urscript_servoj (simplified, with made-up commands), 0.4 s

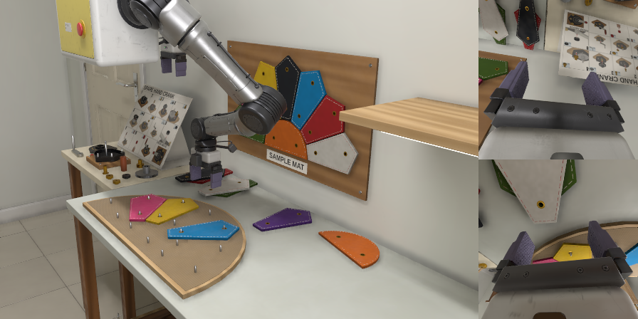R joints 40 27 -101 104 38 -74 -96, 272 -70 68, -2 -1 -100, 11 -99 1, 94. L joints 60 63 -71 137 75 -94 72, 347 254 378, 0 0 -100, 0 100 0, 94. Torso joints 567. Base. Camera -551 -1387 639, 56 77 -31, 81 -59 0
right: servoj([0.7047, 0.4639, -1.7684, 1.8230, 0.6566, -1.2985, -1.6737])
right: rq_move(0)
left: servoj([1.0492, 1.0961, -1.2424, 2.3986, 1.3096, -1.6445, 1.2541])
left: rq_move(0)
set_torso([0.567])
set_base([0.000, 0.000, 0.0000])

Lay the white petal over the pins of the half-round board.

right: servoj([0.7286, 0.3718, -1.6981, 1.6130, 0.7237, -1.2405, -1.6932])
